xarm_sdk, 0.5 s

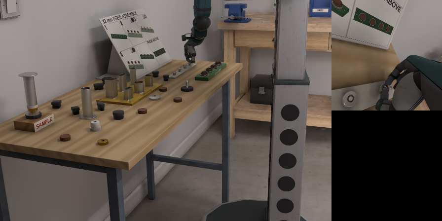R 335 -458 16, 0 0 -100, 49 -87 0, 6, tips 18 32 106, 18 61 108, 7 44 68. Base. Camera 8 1684 504, 20 -93 -32, -98 -20 -4
arm.set_servo_cartesian([335.0, -458.1, 15.5, 179.8, 0.1, 29.6])
arm.set_gripper_position(52)
arm.move_thumb(17.5, 31.6, 106.4)
arm.move_index(18.1, 61.2, 107.9)
arm.move_middle(6.5, 43.7, 68.2)
base.move(0.0, 0.0, 0.0)

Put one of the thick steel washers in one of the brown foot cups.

arm.set_servo_cartesian([290.4, -449.1, 53.6, 179.6, 0.2, 25.8])
arm.set_gripper_position(0)
arm.move_thumb(17.7, 34.9, 104.6)
arm.move_index(18.7, 56.6, 105.7)
arm.move_middle(6.5, 44.3, 64.2)
base.move(0.1, 0.0, 0.0)
